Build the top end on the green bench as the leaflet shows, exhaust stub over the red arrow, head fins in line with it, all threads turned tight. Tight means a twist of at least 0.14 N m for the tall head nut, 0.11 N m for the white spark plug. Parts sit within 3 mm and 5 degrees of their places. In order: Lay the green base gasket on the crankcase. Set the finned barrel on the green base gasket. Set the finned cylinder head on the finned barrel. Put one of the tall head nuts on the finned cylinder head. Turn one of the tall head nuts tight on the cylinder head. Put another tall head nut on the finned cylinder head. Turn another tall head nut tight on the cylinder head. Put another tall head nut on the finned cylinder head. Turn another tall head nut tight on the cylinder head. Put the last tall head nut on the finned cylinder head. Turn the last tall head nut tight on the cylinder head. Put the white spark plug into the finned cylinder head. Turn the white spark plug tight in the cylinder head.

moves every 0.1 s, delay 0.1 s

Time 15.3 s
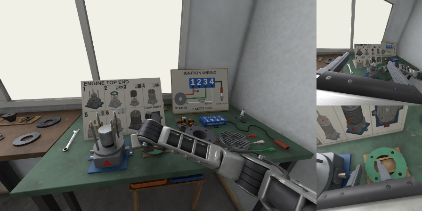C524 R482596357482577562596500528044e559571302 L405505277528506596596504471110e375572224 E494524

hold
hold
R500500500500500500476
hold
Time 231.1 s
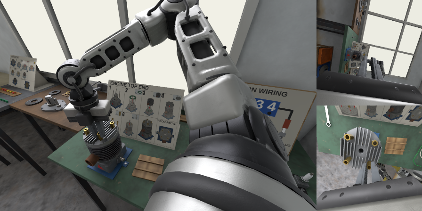C534 R447580323500600500600500495012e510496342 L369576229516500599500400500013e425583145 E440534

R499499500500555500500
R499499500500552500510e498493495
R499499500500533501509
hold
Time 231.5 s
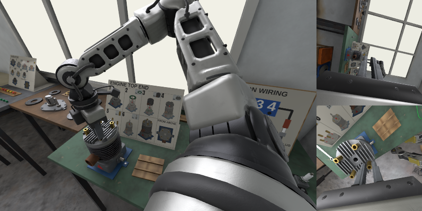C534 R447580323500600501566500425022e510494340 L369576229516500599500400500013e425583145 E440534

R501501500500502500500
hold
R500500500
hold
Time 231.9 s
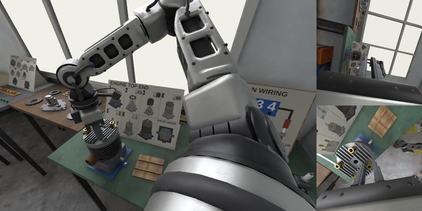C534 R447580323500600501557501418021e510494340 L369576229516500599500400500013e425583145 E440534

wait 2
R500500500500477500500
R500500500500455500500
R500500500500446500500e503512508
R500500500500446500500
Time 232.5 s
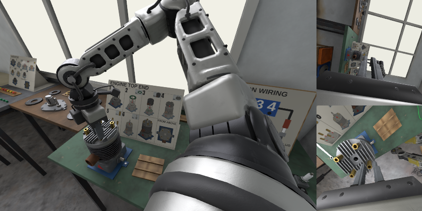C534 R447580323499600500580501441021e511495341 L369576229516500599500400500013e425583145 E440534

R500500500500445500500
R500500500501445500500e501511506
R500500500501445500500
R500501500500445500500
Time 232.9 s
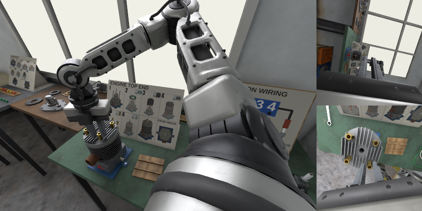C534 R447580323500600500599500517021e512500344 L369576229516500599500400500013e425583145 E440534

R500501500500446500500e501509504
R500500500500446500500
R501500500500445500500
R500500500500445500500e501508504
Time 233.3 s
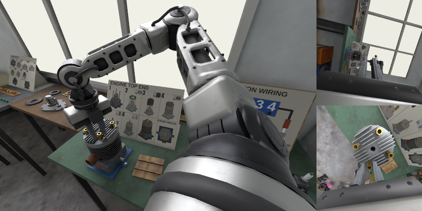C534 R447580323500600500557500582021e512504346 L369576229516500599500400500013e425583145 E440534

R500500500501445500500e499502501
R500500500501445500500
R500499499500445500500
R500500500500446500500
